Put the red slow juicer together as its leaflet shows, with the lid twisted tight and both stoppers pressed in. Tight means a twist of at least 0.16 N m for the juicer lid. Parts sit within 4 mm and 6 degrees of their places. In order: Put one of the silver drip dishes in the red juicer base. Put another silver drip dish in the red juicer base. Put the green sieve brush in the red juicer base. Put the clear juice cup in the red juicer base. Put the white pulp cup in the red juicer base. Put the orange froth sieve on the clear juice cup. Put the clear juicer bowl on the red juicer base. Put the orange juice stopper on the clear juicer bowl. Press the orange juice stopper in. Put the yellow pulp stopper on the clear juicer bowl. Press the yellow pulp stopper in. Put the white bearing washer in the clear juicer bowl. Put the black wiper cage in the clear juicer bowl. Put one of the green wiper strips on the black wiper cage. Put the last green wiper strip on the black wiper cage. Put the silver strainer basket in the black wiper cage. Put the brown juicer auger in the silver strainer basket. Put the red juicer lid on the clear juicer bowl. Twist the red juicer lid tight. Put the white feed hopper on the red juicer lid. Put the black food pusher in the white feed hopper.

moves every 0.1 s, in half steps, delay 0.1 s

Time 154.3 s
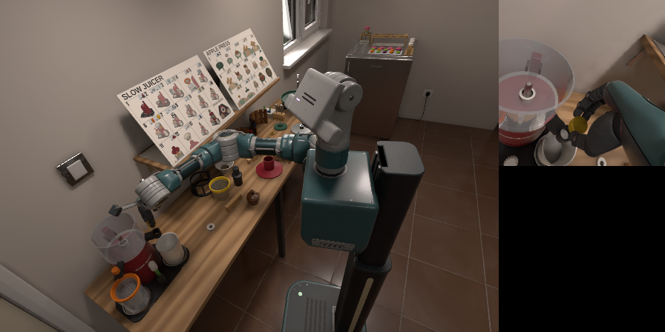C540 R394669388488599492440500580021t515527624i524562625m506564625r490543556l478542551e466631437

hold
R502500498
hold
hold
hold
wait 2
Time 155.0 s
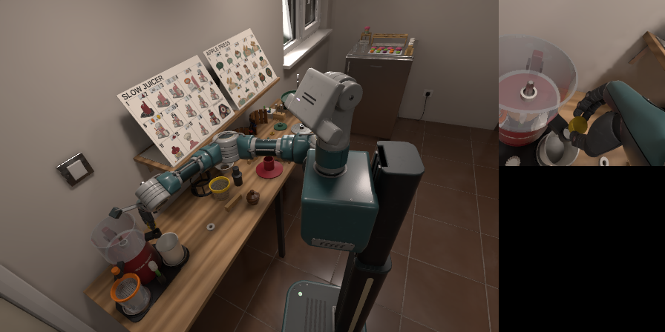C540 R394669388488599491440500580021t515527624i524562625m506564625r490543556l478542551e466631437

R502498498
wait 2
R502500498
R502502498t502515496m500492497
R505506497500500502500
R505508495501500504500
R503510495
R503512497
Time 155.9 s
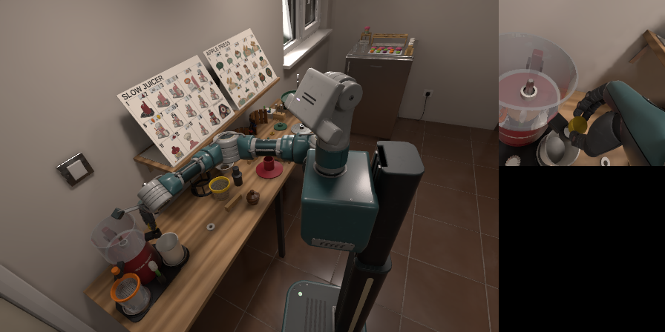C540 R395671387486599492440498580021t515527624i524562625m506564625r490543556l478542551e467632438

R502512498
R502512498
R500510498
R501510496
R500510498
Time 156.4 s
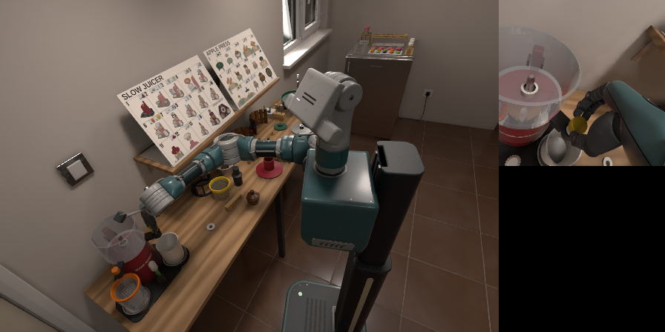C540 R395674387486599492440498580021t515527624i524562625m506564625r490543556l478542551e467634438

R502512498
R502512498
R500498498
R500490498
hold
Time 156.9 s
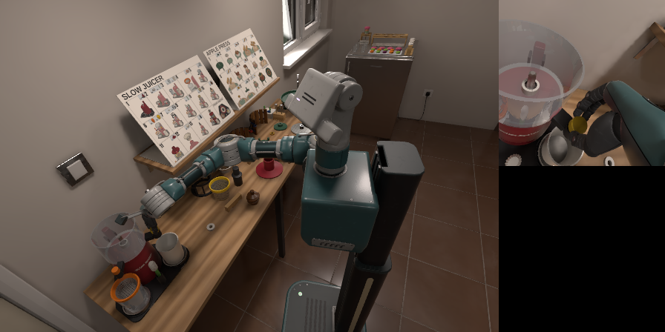C540 R394675387486599491440498580021t515527624i524562625m506564625r490543556l478542551e467635438

hold
hold
hold
R502500498
R502504498498500500500
R502508500
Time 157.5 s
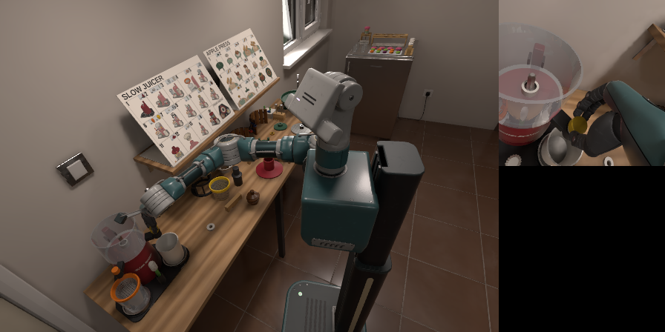C540 R395675387486599491440499580021t515527624i524562625m506564625r490543556l478542551e467635438

R502510500498500500500
R502510500498500500500
R502508498
R502508498498500500500
hold
